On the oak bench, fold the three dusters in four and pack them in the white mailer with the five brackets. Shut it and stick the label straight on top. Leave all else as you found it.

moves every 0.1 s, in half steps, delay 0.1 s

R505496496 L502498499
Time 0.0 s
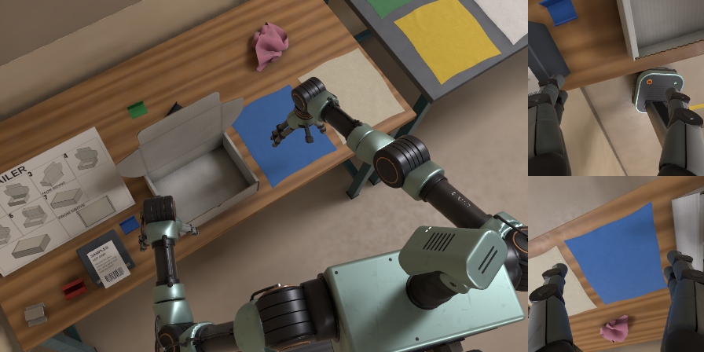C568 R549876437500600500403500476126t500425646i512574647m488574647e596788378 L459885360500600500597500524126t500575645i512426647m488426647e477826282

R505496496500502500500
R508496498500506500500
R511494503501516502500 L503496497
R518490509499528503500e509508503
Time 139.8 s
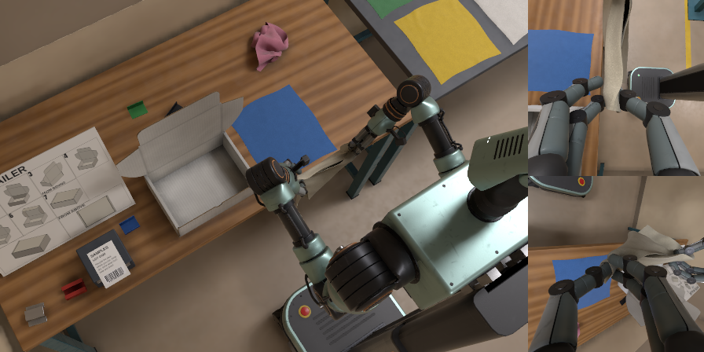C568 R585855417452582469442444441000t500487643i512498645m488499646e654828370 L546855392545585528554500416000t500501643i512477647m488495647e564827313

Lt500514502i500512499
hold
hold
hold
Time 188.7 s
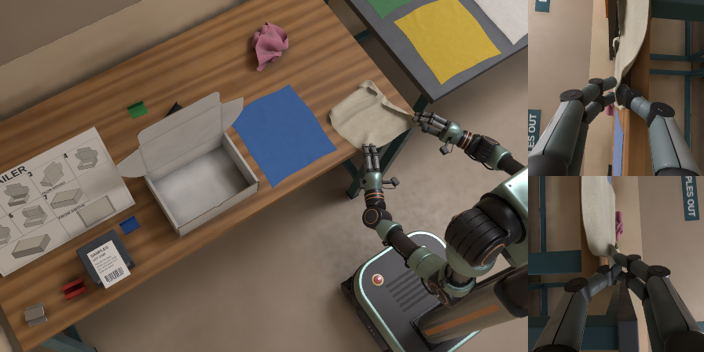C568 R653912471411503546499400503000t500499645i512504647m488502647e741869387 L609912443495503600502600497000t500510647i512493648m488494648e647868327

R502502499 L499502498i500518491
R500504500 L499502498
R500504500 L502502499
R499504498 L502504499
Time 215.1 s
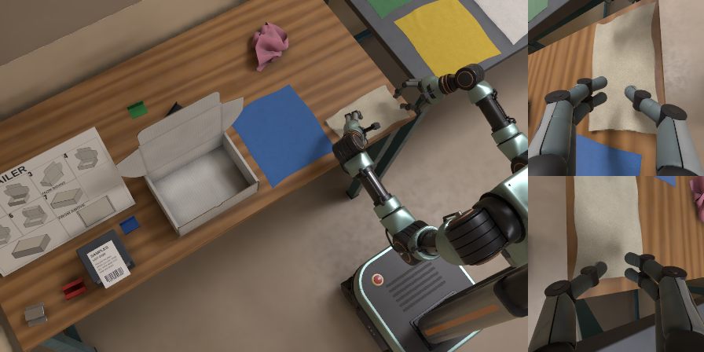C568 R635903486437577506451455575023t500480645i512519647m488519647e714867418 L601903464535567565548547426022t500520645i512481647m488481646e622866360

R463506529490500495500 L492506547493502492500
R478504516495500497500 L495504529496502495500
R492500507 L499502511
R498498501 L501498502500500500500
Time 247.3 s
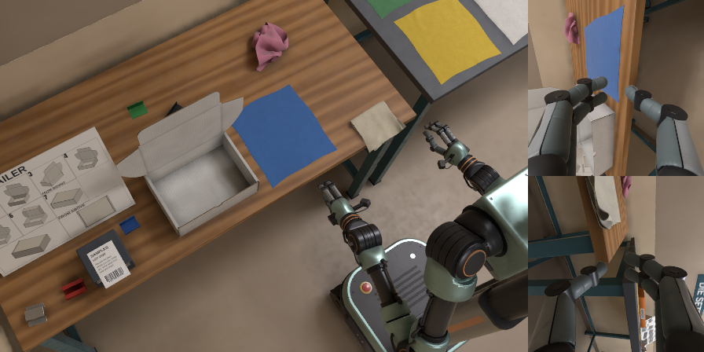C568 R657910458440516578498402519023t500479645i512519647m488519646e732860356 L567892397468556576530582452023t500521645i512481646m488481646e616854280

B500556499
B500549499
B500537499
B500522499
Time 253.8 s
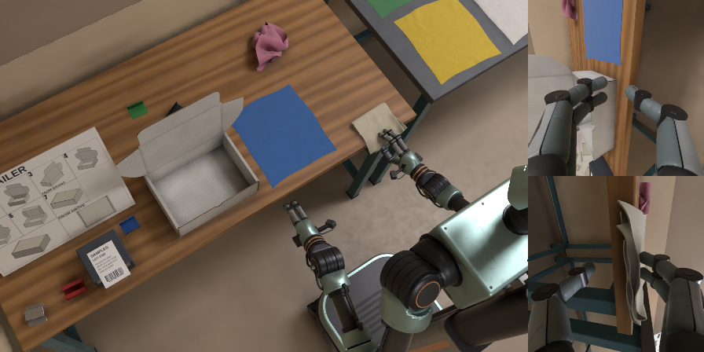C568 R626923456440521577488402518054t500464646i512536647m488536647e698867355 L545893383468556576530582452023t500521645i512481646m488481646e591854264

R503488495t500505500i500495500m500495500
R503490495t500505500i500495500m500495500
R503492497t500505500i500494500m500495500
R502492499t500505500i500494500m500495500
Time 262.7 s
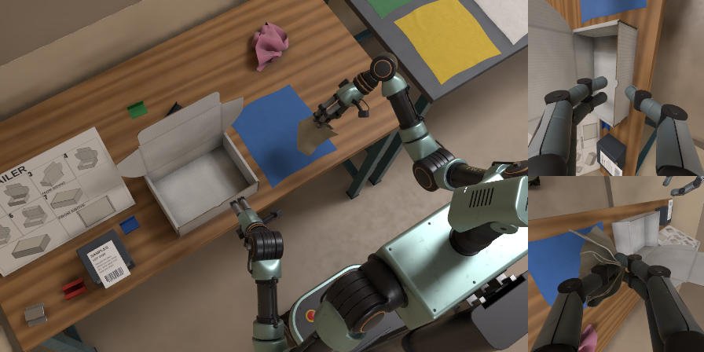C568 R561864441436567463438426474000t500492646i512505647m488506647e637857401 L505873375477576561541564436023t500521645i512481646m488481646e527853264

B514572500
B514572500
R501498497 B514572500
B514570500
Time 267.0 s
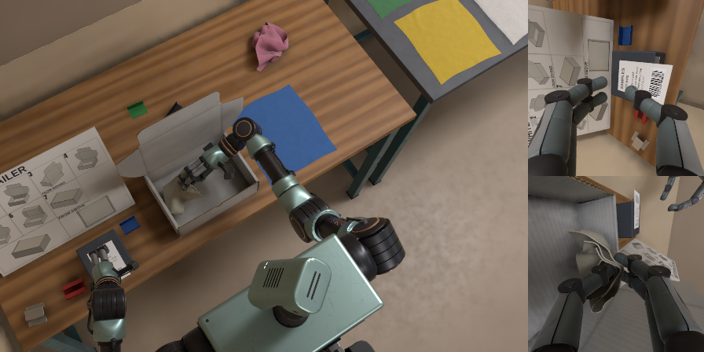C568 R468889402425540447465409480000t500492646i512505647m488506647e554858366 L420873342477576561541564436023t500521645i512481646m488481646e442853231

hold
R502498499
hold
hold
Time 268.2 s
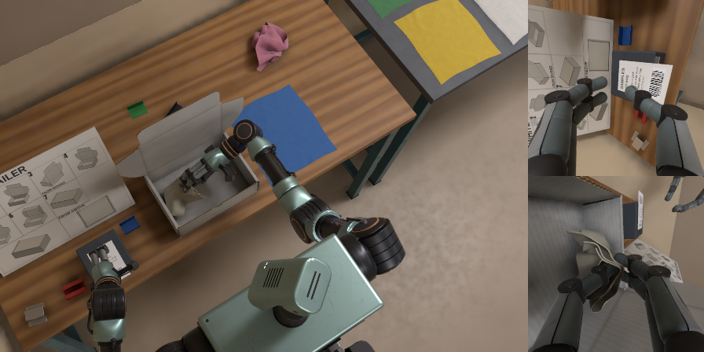C568 R469892401426542447464409479000t500492646i512505647m488506647e555859366 L420873342477576561541564436023t500521645i512481646m488481646e442853231

R520522498503500495500
R523520501504500494500
R527518506504500494500
R528514508504500494500
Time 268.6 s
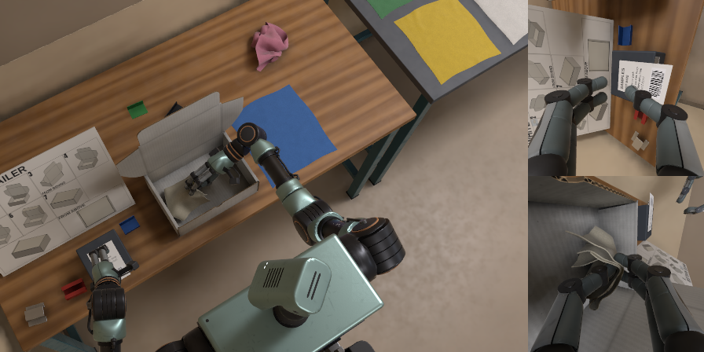C568 R473896401428546448460411477000t500492646i512505647m488506647e557860365 L420873342477576561541564436023t500521645i512481646m488481646e442853231

R526510508503500495500
R519504506503500495500
R514502504
hold
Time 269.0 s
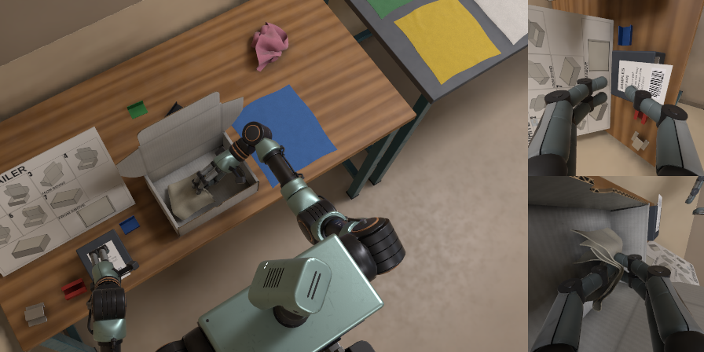C568 R478899403430550449457413475000t500492646i512505647m488506647e560860365 L420873342477576561541564436023t500521645i512481646m488481646e442853231

hold
R502498499
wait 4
R504500499
R505502496501500497500
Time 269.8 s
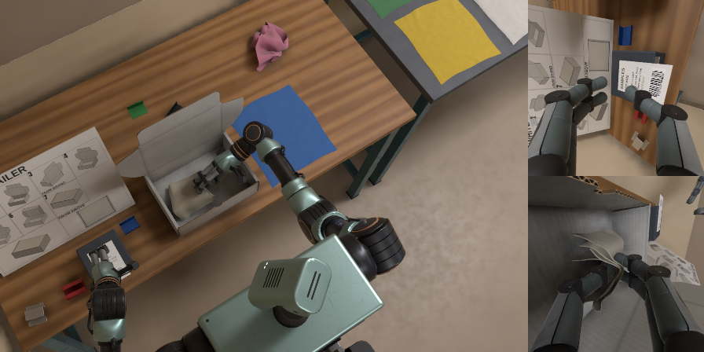C568 R478899403430550449457413475000t500492646i512505647m488506647e560860365 L420873342477576561541564436023t500521645i512481646m488481646e442853231

R509506495504500492500
R511508494505498490500
R511512496507498489500
R508512499509500489500
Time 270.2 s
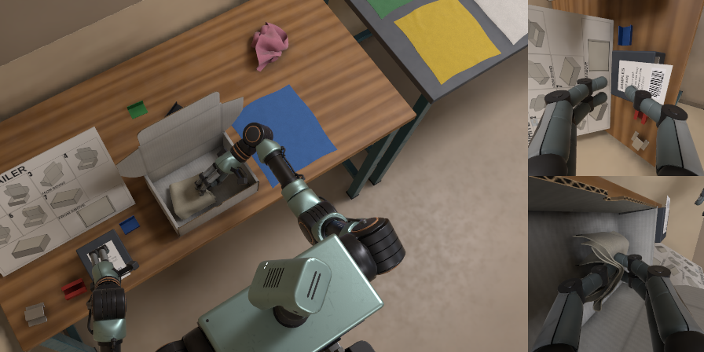C568 R480901403433555450452417472000t500492646i512505647m488506647e560861364 L420873342477576561541564436023t500521645i512481646m488481646e442853231

R508512504508500487500
R504510507506500487500
R499508511505500490500
R494508515506500492500
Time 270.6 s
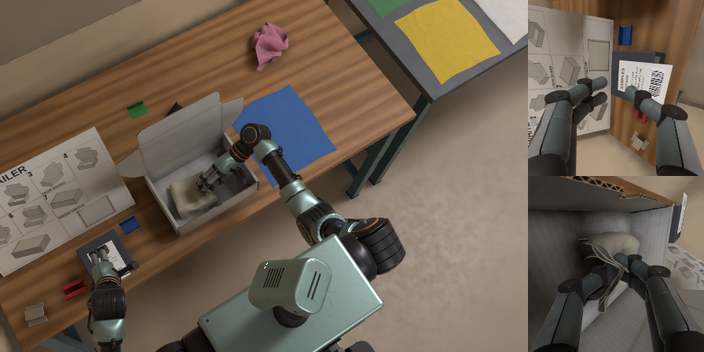C568 R481904404438563453445423468000t500492646i512505647m488506647e559861364 L420873342477576561541564436023t500521645i512481646m488481646e442853231

R493508517506500492500
R495506516507500489500
R495506516507500489500
R495506516506500492500
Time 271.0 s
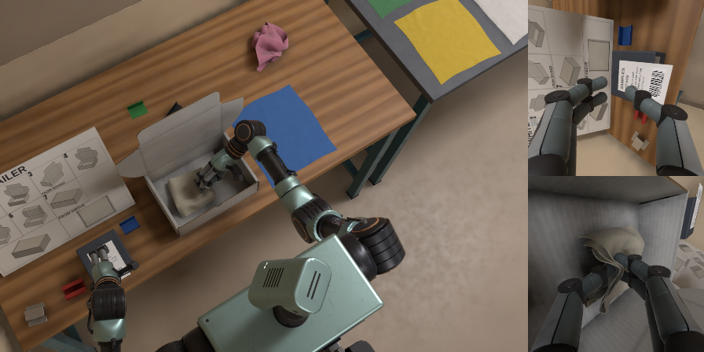C568 R479906408443569456440428465000t500492646i512505647m488506647e556859366 L420873342477576561541564436023t500521645i512481646m488481646e442853231

R495506516506500492500
R496506514506500492500
R496508512506500492500
R499508509504500492500
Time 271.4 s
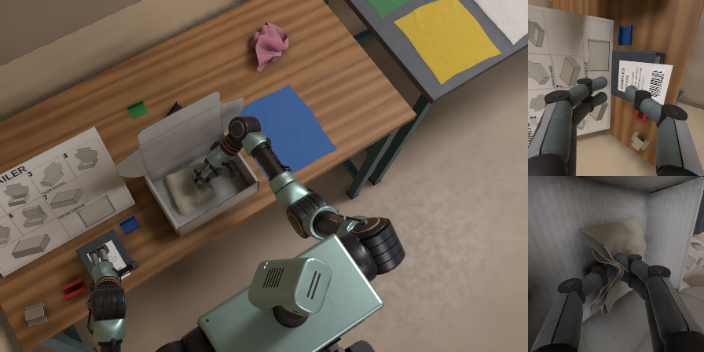C568 R478908411447574459436433462000t500492646i512505647m488506647e552856369 L420873342477576561541564436023t500521645i512481646m488481646e442853231

R498506507
R499504504501500497500
hold
hold
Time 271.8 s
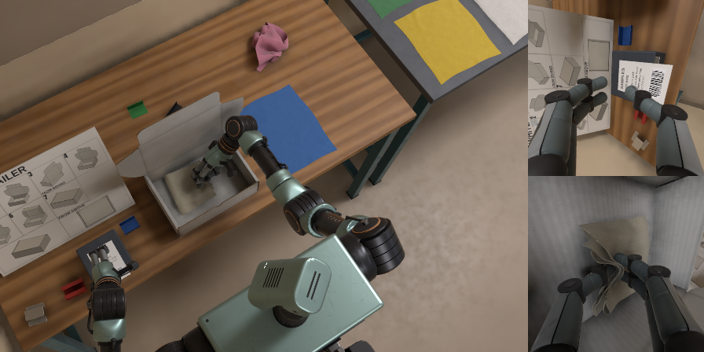C568 R477909413449576460434436461000t500492646i512505647m488506647e550854370 L420873342477576561541564436023t500521645i512481646m488481646e442853231

hold
R501496497502502499500
R501496496t500519489i500485492m500487493
R500496494502500499500t500503496i500500497m500501498
R501496496501500497500t500490499i500512499m500512500
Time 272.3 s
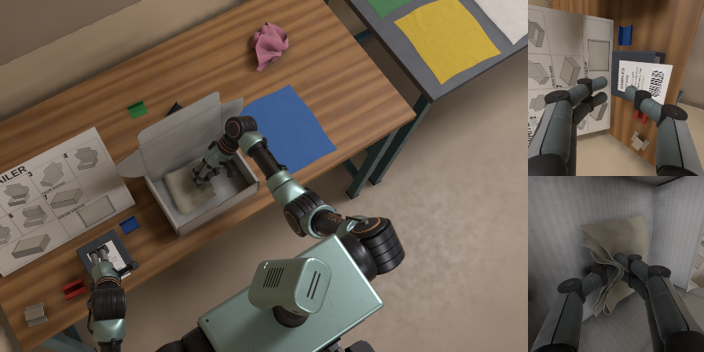C568 R477909412449577461433436462000t500492646i512506647m488506647e551855369 L420873342477576561541564436023t500521645i512481646m488481646e442853231

R499496496501500497500t500487500i500514499m500513500
R498496494t500486501i500514500m500513500
R498496494502500499500t500494501i500507501m500506501
R501496496503500497500i500502500m500502500
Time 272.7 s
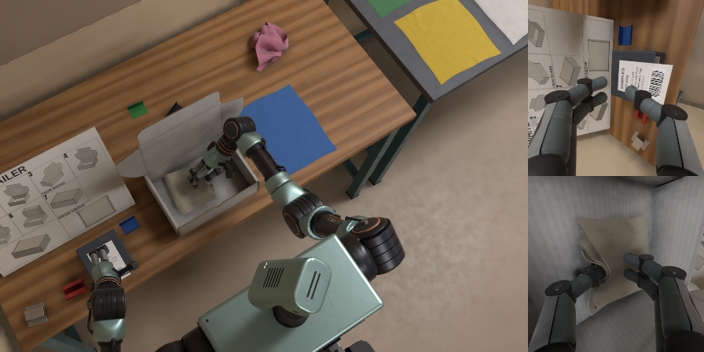C568 R477909411450578461432437461023t500479645i512519646m488519646e550855368 L420873342477576561541564436023t500521645i512481646m488481646e442853231

R507496502t500501500i500499500
R515496508503500497500t500501500m500499500
R526494515504500492500
R532488519505502490500
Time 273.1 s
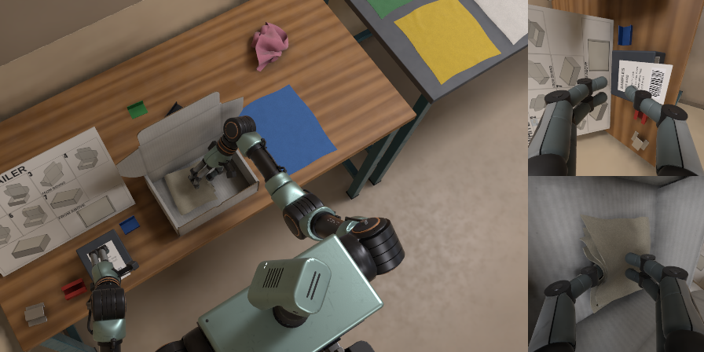C568 R478908412453580463431440460023t500479645i512520646m488519646e550856368 L420873342477576561541564436023t500521645i512481646m488481646e442853231

R533470517506508492500
R530454509504516492500
R526442502503520495500
R523438499501520497500
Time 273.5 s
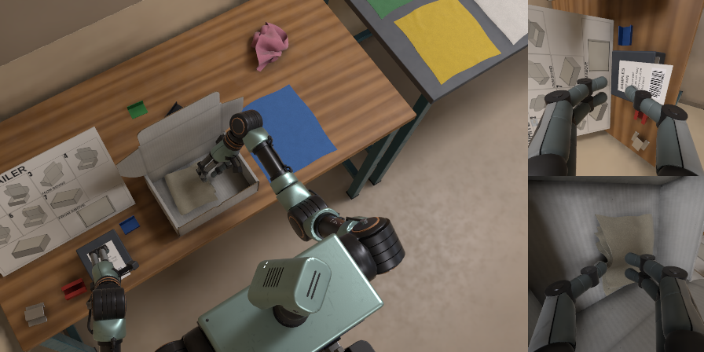C568 R485902416455584469424446464023t500480645i512519646m488519647e553857367 L420873342477576561541564436023t500521645i512481646m488481646e442853231

R524438496497522499500
R523440494496526501500
R525440492494528502500
R525444487494526502500
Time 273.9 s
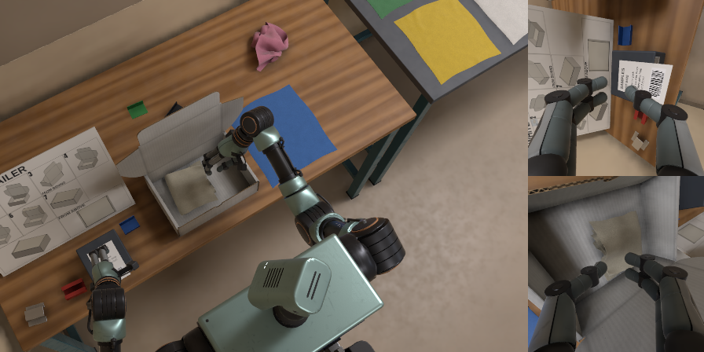C568 R490888415450584478418446480023t500480645i512519646m488519647e560861363 L420873342477576561541564436023t500521645i512481646m488481646e442853231

R523446486494522502500
R519454487497520503500
R513466489497514503500
R510480492498508501500
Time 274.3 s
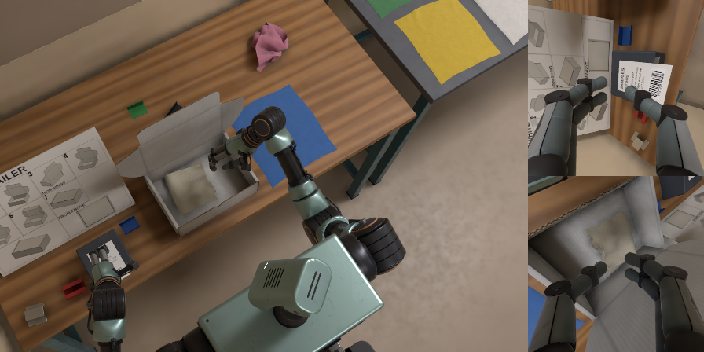C568 R493879413446582483417444493023t500480645i512519646m488519647e564863362 L420873342477576561541564436023t500521645i512481646m488481646e442853231

R505490496
hold
hold
B500498500
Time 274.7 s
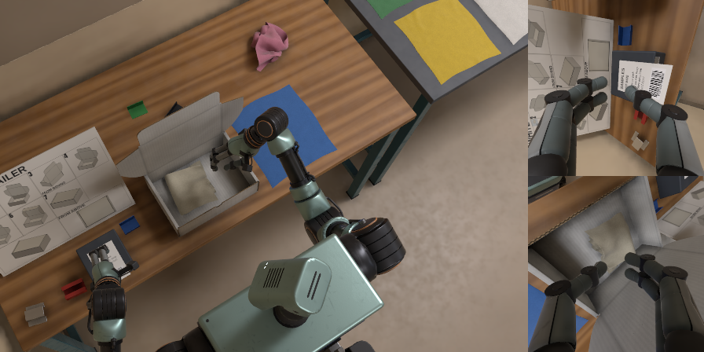C568 R494877412446582484417444495023t500480645i512519646m488519647e565863361 L420873342477576561541564436023t500521645i512481646m488481646e442853231

B498492500
B496483500
B495473500
B493465500
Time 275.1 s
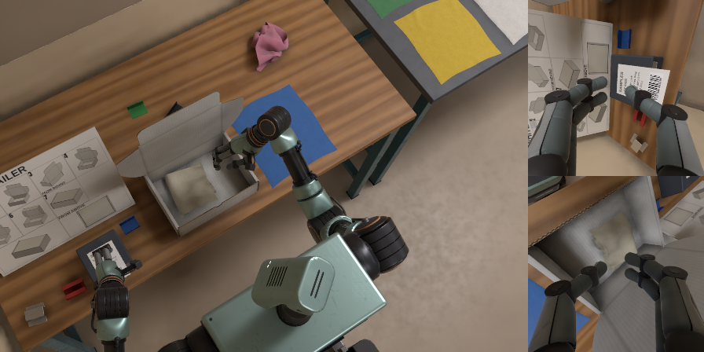C568 R499877414446583484417445495023t500480645i512519646m488519647e571863364 L425874344477576561541564436023t500521645i512481646m488481646e449853233

B491457500
B490450500
B489443500
B488439500
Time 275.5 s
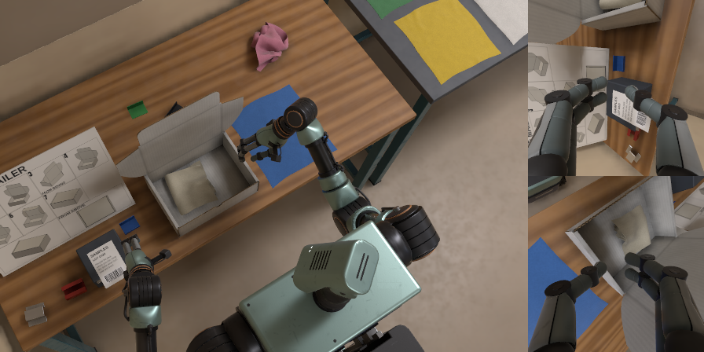C568 R519877422446582484417444495023t500480645i512519646m488519647e590863371 L445873352477576561541565436023t500521645i512481646m488481646e468853241

B487433500
B486431500
B486431500
B485428500
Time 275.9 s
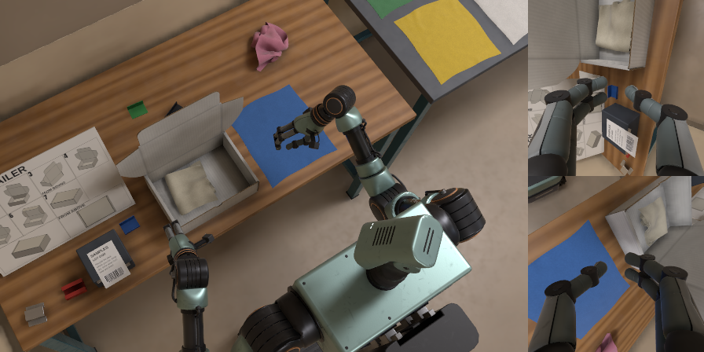C568 R546877432446582484417444495023t500480645i512519646m488519647e617863382 L472873362477576561541564436023t500521645i512481646m488481646e495853251

B486430501
B487432500
B487434500
B488439500
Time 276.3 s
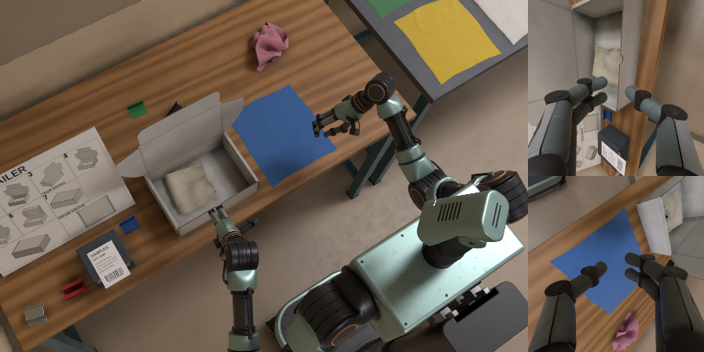C568 R571877442446582484417444495023t500480645i512519646m488519647e638863390 L497873372477576561541564436023t500521645i512481646m488481646e516853259

B489445500
B490450500
B491458500
B493466500
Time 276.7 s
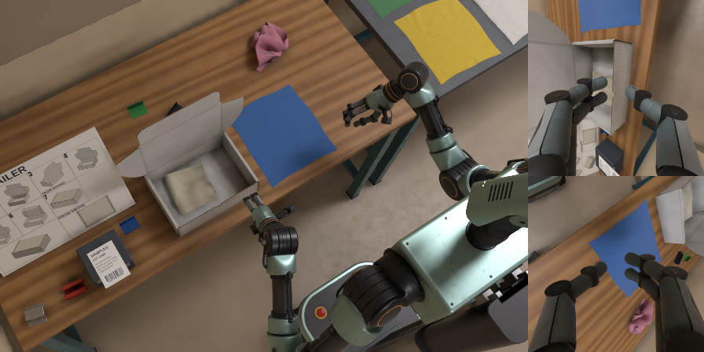C568 R593877450445582484417444495023t500480645i512519646m488519647e661863399 L519873380477576561541564436023t500521645i512481646m488481646e539853268

B495475500
B497483500
B498492500
hold
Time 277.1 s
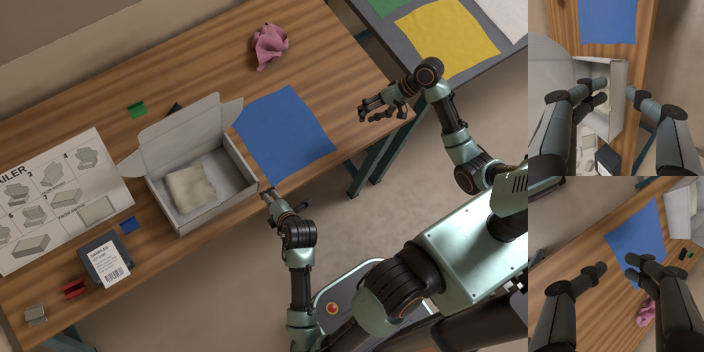C568 R602877454445582484417444495023t500480645i512519646m488519647e672863403 L528873384477576561541564436023t500521645i512481646m488481646e550853272

hold
hold
hold
hold
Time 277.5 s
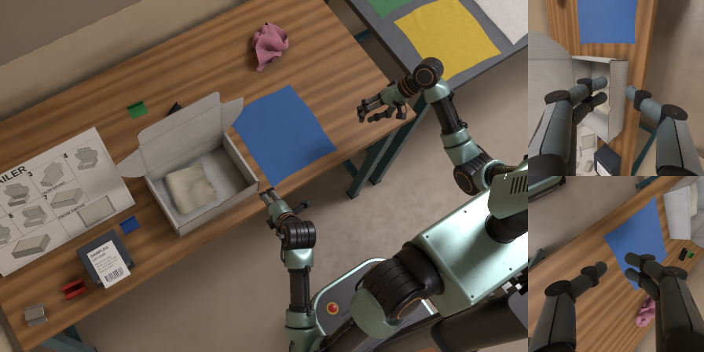C568 R601877453446582484417444495023t500480645i512519646m488519647e672863403 L528873383477576561541564436023t500521645i512481646m488481646e550853272

R502500499498502501500 L508500506
R497504499494506502500 L513504513499500498500
R491512499490512501500 L521512527498502494500
R487518500485518501500 L528520539495504491500
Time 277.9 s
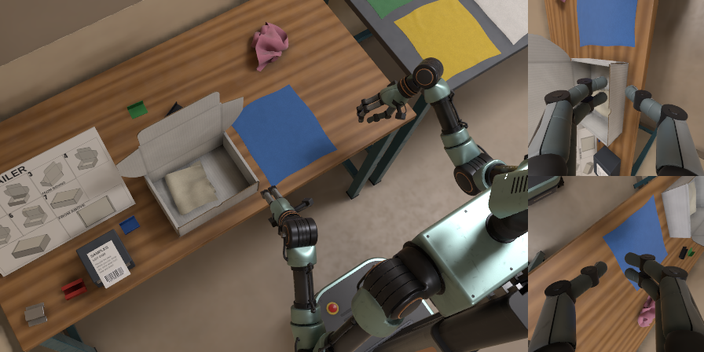C568 R601878454445582483417444499023t500480645i512519646m488519647e673863403 L529874385478576561542564435023t500521645i512481646m488481646e555857275

R480524498482524502500 L535526554494504489500
R476526497478526503500 L536530560494504489500
R472530497478526503500 L532532559494504489500
R469532495478526503500 L528534558494504487500
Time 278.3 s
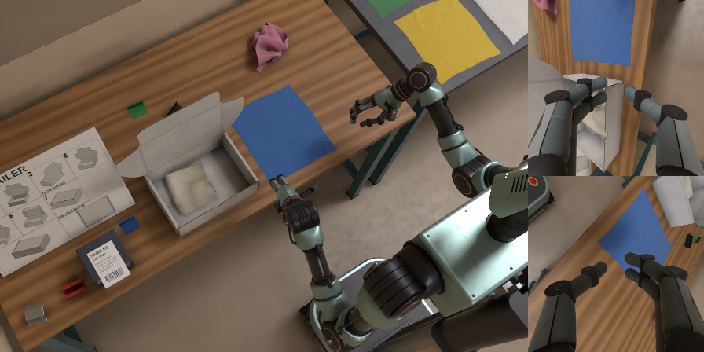C568 R596883453441578481420444521023t500480645i512519646m488519647e671864401 L536880397486580558545558432023t500521645i512481646m488481646e575869296

R467534494478526503500 L519536557494504487500
R464534493478528503500 L513538559494504487500
R460536492478528503500 L506540563494504489500
R453538490478528503500 L503542568494502489500
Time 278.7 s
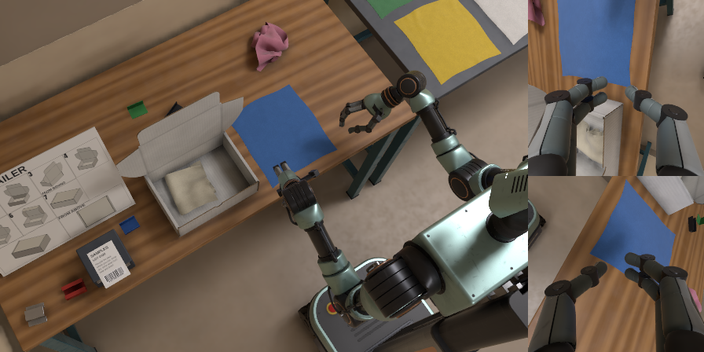C568 R588891453436574481427448545023t500480645i512519646m488519647e668864399 L540889409495584555547550428023t500521645i512481646m488481646e583870314

R443540487478528503500 L500544570494502487500
R438540485478528503500 L495546567494502487500
R441544488478526505500 L489548556494504489500
R449548492478526505500 L488550548496504489500
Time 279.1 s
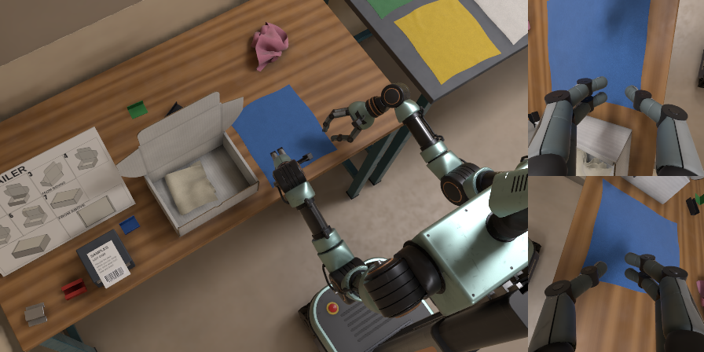C568 R576900451430569482439456566023t500480645i512519646m488519647e662863395 L540899424503586550550542424023t500521645i512481646m488481646e581868328

R466548499484520503500 L490550533497502490500
R483546506492512501500 L492546520
R494534506497506499500 L494534508499500498500
R499522504 L497522503
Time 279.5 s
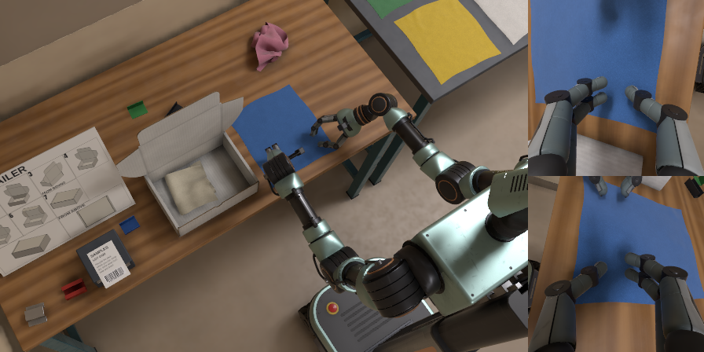C568 R569911451427567484449463578023t500480645i512519646m488519647e658862396 L538910431509587548551537422023t500521645i512481646m488481646e574865335

R501508502 L500510500
R500502500
hold
hold
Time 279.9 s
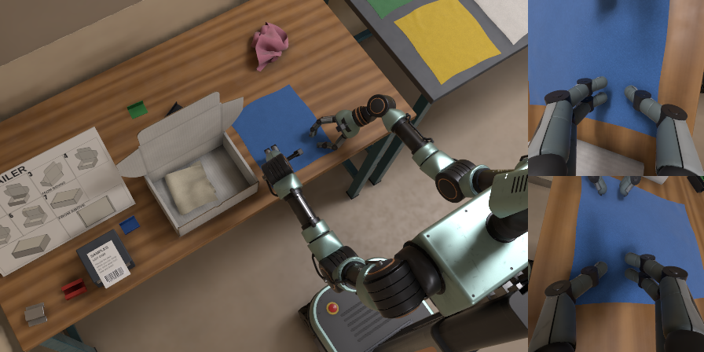C568 R569912451427567484449463578022t500480645i512519646m488519647e658861397 L538911431510587548551537423022t500520645i512481646m488481646e574865335

L500500500
R499502498 L498502501
L497504499
R501502497 L501502497t500501501
R505502496502502499500 L505502496
R513502494503502497500 L513502496501502497500
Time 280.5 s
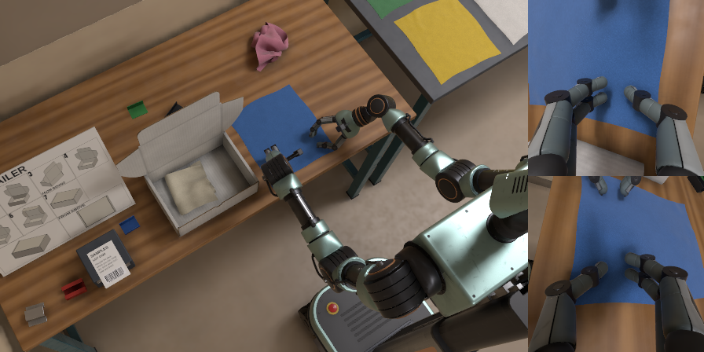C568 R569912451427567484449463578022t500481645i512519646m488519647e658861397 L538912431510587548551537423021t500519645i512481646m488481646e574865335

R521500493504502494500t500498501 L521502493505502496500t500503501
R527500491506502492500 L527502491504502494500
R532500489506504492500t500496501 L532502487504504492500t500505501
R536502488506504492500t500496501 L536500488506504492500t500506502
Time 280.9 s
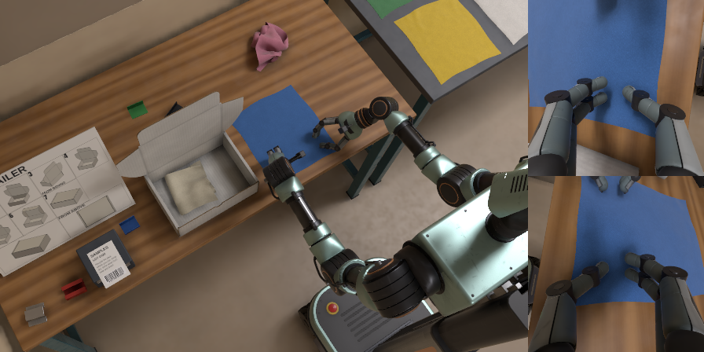C568 R572912451429570488449462577021t500482645i512519646m488519647e660863393 L541912430512586550551538423019t500517645i512481646m488481646e575866333

R536502488505504490500 L536502488506504492500
R536502488505504490500t500495502 L536502488506504492500t500506502
R538502488504504492500 L535504486506504492500
R538502488504504492500t500495502 L536504488504504492500t500506502
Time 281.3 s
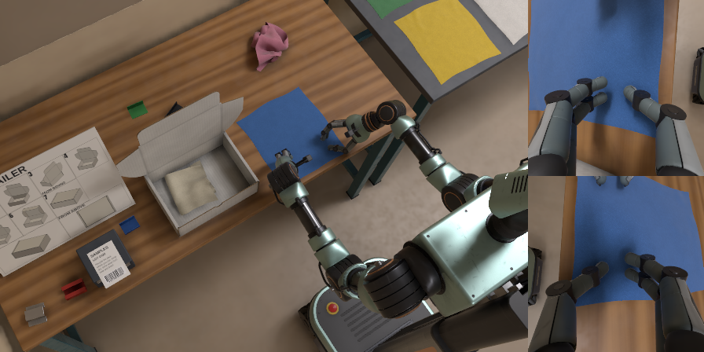C568 R579912449433574493449462578021t500482645i512519646m488519647e663866387 L547912428518583553551538423021t500519645i512481646m488481646e579867329

R536504488506504492500 L534504489504504492500
R530504490506504492500t500494501 L532502489504504492500
R525504492504504492500 L526502489504504492500t500507502
R519502494503502495500 L519504494
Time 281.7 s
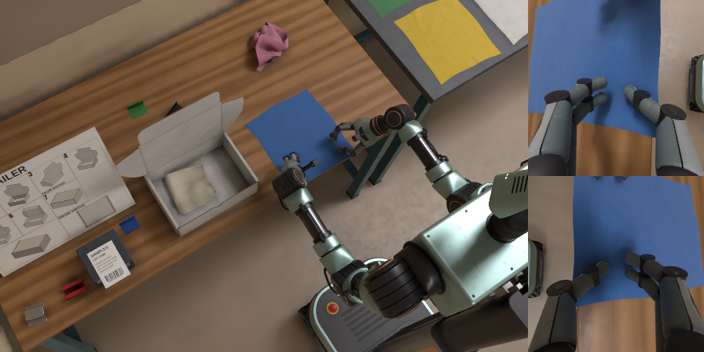C568 R586912447437577497450462578021t500482645i512519646m488519647e667867382 L554912426524580555551538423021t500519645i512481646m488481646e582868326

R515502493503500495500t500493502 L513504496
L510504497499500498500
R506504498
L503502497
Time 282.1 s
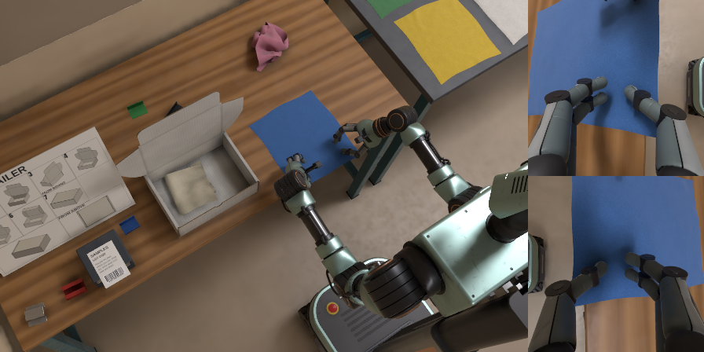C568 R588912446439579499450462578022t500480645i512519646m488519647e667868380 L556911425526579556551538423022t500520645i512481646m488481646e583868325

hold
hold
R505506496498500501500 L504504494
R508506493497500503500 L506506492
R510506491t500493502 L508506491t500507501
